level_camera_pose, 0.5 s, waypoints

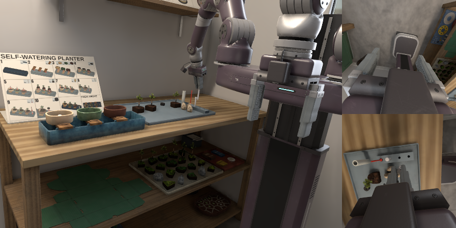R 183 225 1427, 26 93 25, 69 0 -72, 11. L 220 128 472, 0 100 0, -65 0 76, 94. Base. Camera 380, 3 27 96, 99 -10 0
R546556607526593525569500428011 L555532368500600500435500576094 B500500500

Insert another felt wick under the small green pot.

R513552572515595527590499456010
